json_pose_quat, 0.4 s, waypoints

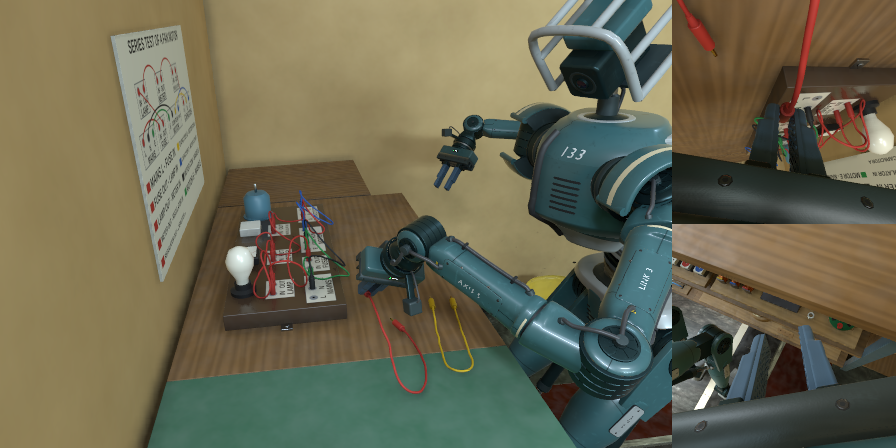R 190 -517 82, 57 41 -71, 59 -81 1, 28. L 517 96 101, 33 -60 -72, 94 11 34, 11. Base. Camera 641 956 595, -8 -92 -38, -99 10 -5
{"right": {"position": [0.190, -0.517, 0.082], "rotation": [0.113, -0.880, -0.287, -0.361], "gripper": 0.028}, "left": {"position": [0.517, 0.096, 0.101], "rotation": [0.357, 0.659, 0.654, -0.102], "gripper": 0.011}, "base": [0.000, 0.000, 0.000]}

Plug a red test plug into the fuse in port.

{"left": {"position": [0.544, 0.069, 0.169], "rotation": [0.353, 0.786, 0.507, 0.031], "gripper": 0.000}}
